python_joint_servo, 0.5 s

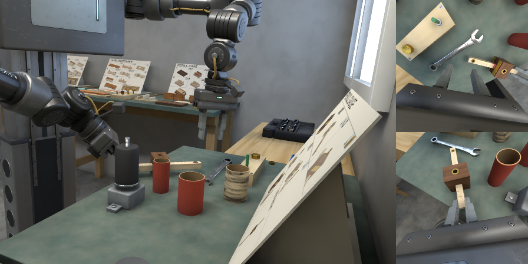R joints 62 20 -124 119 7 -54 74, 368 25 32, 39 59 -71, 83 -55 1, 15. L joints 90 29 -110 105 -69 -2 135, 478 203 108, -4 -4 -100, -50 -86 5, 43. Torso joints 878. Camera 967 -461 306, -61 76 -23, 77 64 6
right.servo_j([1.084, 0.356, -2.157, 2.078, 0.115, -0.951, 1.289])
right.gripper.move(0.015)
left.servo_j([1.569, 0.510, -1.917, 1.838, -1.212, -0.039, 2.352])
left.gripper.move(0.043)
torso.move(0.878)

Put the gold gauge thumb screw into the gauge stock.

right.servo_j([1.088, 0.356, -2.155, 2.083, 0.108, -0.954, 1.296])
right.gripper.move(0.000)
left.servo_j([1.538, 0.627, -1.964, 1.541, -1.160, -0.008, 2.403])
torso.move(0.876)
